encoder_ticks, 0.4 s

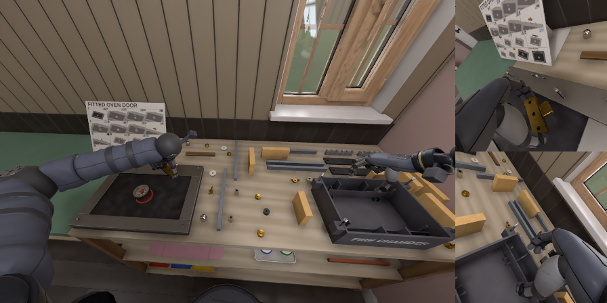R joints 54 81 -50 101 97 -61 -20, 508 -401 185, 0 0 -100, 82 57 0, 63, tips 15 8 124, 23 86 126, 6 86 125, -10 40 66, -21 39 60. L joints 70 55 -77 115 44 -108 113, 507 311 122, 0 0 -100, -50 -87 0, 67, tips 15 -5 125, 23 -86 125, 6 -86 125, -10 -42 56, -22 -42 51. Torso joints 661. Base. Head 8 42. Camera 133 12 599, 73 11 -67, 14 -99 0
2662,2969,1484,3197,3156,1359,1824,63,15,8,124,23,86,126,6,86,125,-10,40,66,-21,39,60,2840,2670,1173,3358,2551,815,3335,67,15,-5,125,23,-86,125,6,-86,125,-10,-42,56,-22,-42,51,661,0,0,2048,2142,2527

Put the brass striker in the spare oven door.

2662,2970,1484,3197,3156,1359,1824,63,15,7,124,23,86,126,6,86,125,-10,40,66,-21,39,60,2851,2613,1198,3067,2562,801,3386,52,16,-28,123,23,-76,125,6,-75,123,-10,-42,57,-21,-42,51,660,0,0,2048,2141,2527
